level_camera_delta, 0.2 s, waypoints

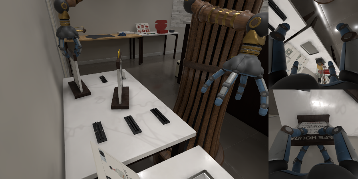R -428 244 971, 0 100 -1, -25 -1 -97, 58, tips 0 -42 178, 39 -2 177, -2 36 178, -36 3 178. L 391 310 498, -19 97 -17, 78 25 57, 195, tips 0 110 179, 110 0 179, 0 -110 179, -110 0 179. Base. Camera 519, 0 47 88, 100 0 0

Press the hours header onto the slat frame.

R500486500500500500503t500499501i503501502m501506501r494498501 L500500500i500500500 B500500500
